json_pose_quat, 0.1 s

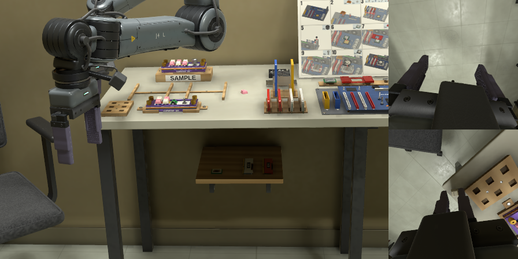R 486 56 57, 13 -4 -99, -27 -96 0, 21. L 166 627 169, 0 0 -100, 0 -100 0, 94. Base. Camera -470 1595 616, 36 -87 -35, -93 -37 -5
{"right": {"position": [0.486, 0.056, 0.057], "rotation": [0.010, 0.988, -0.135, 0.069], "gripper": 0.021}, "left": {"position": [0.166, 0.627, 0.169], "rotation": [0.000, -1.000, 0.000, 0.000], "gripper": 0.094}, "base": [0.000, 0.000, 0.000]}

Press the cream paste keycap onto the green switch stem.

{"right": {"rotation": [0.009, 0.988, -0.135, 0.071]}}
